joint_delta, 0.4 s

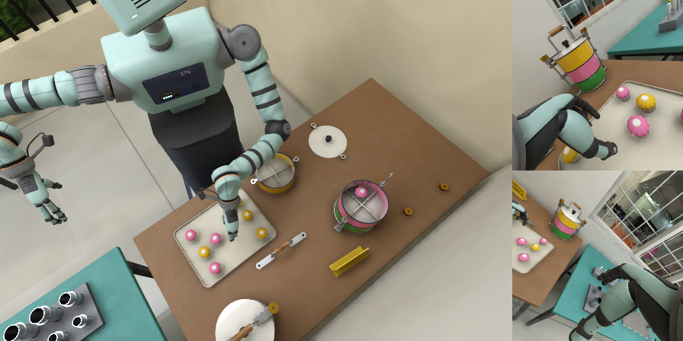R joints -32 92 66 129 117 -91 62, 367 -390 333, 0 0 -100, 100 0 0, 81, tips 13 -10 103, 18 89 104, 3 90 105. L joints 50 15 -40 96 47 -100 92, 534 -19 84, -1 -23 -97, -100 0 2, 31, tips 12 -10 104, 13 -69 105, 6 -37 62. Torso joints 222. Base. Camera 794 34 1020, -41 11 -90, 36 93 -6

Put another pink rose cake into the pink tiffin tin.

R500501498501498502501500 L524467445424467626435501t500500500i500500500m500500500 T501 B500500500
